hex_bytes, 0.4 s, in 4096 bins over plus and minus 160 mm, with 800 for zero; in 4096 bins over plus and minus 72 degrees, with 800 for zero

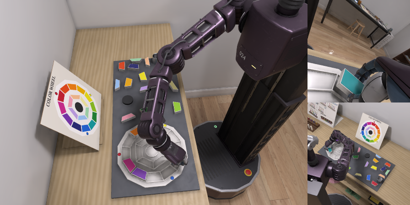R 71 834 341, 1 100 0, 90 -1 -44, 27, tips 13 19 104, 20 59 105, 5 59 105, -9 35 47, -18 35 43. Base. Camera 893, -1 81 59, 100 2 0

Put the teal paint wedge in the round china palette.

7FD8028008077FE7F5D90800800800800800800800800800800800800800800800800800800
